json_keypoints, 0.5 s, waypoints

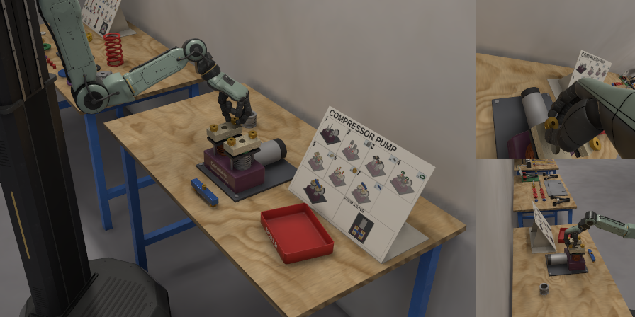R 485 274 191, 0 -1 -100, 100 4 0, 18, tips 19 37 149, 31 75 150, 8 73 149, -14 49 74. Base. Camera 1029 -1315 1103, -27 80 -54, 95 31 -1
{"arm": {"points": [485.0, 275.1, 311.4, 465.6, 273.2, 191.5, 503.8, 274.9, 191.4], "thumb": [19.5, 36.7, 148.7], "index": [30.8, 75.2, 150.4], "middle": [8.3, 72.9, 149.0], "ring": [-13.6, 48.7, 73.6]}, "base": [0.0, 0.0, 0.000]}

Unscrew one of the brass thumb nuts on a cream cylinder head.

{"arm": {"points": [484.4, 274.4, 312.4, 474.7, 267.4, 192.4, 493.1, 281.9, 192.3], "thumb": [21.6, 56.2, 142.7], "index": [29.0, 63.2, 146.5], "middle": [8.1, 65.4, 146.1], "ring": [-13.7, 50.5, 68.7]}, "base": [0.2, 0.0, 0.000]}
